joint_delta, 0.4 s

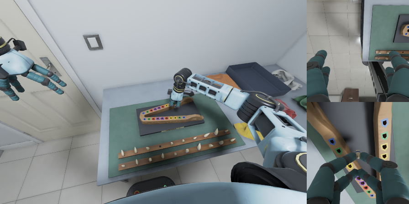R joints 57 42 -69 82 -111 81 54, 524 -227 129, 1 7 -100, -95 31 1, 3, tips 19 -9 131, 19 10 131, -19 5 130, -19 -6 130. L joints 107 60 -86 97 -79 108 -51, 468 301 430, 0 0 -100, 0 -100 0, 112, tips 19 66 131, 19 -66 131, -19 -66 131, -19 66 131. Torso joints 777. Base. Head -12 52. Camera 128 -15 710, 60 -13 -79, -21 -98 0

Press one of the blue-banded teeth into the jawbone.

R540441489313523481202497t500510495i500481491m500487493r500513493 L500501500501501501501500 B500500500
